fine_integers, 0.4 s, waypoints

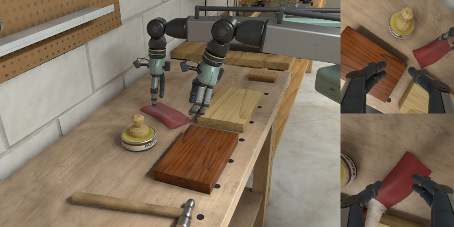R 651 -500 68, 11 5 -99, -46 -88 -9, 63, tips 0 -41 145, 12 39 147, -12 40 147. L 604 -265 135, 28 -22 -93, -25 -96 14, 46, tips 0 32 146, 12 -31 147, -12 -31 147. Camera 969 613 615, -28 -84 -47, -94 34 -5
65059,-49954,6762,-29757,7280,-1381,6311,0,-4067,14534,1151,3936,14696,-1152,3971,14676,60398,-26538,13502,29002,-3412,4622,4611,0,3212,14572,1151,-3092,14679,-1152,-3125,14686

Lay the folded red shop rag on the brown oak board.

62949,-46886,6052,-31145,85,-610,6322,0,-4092,14534,1151,3974,14699,-1152,3959,14672,60009,-22764,15071,30399,2193,1974,4659,0,3198,14569,1152,-3103,14672,-1151,-3072,14657
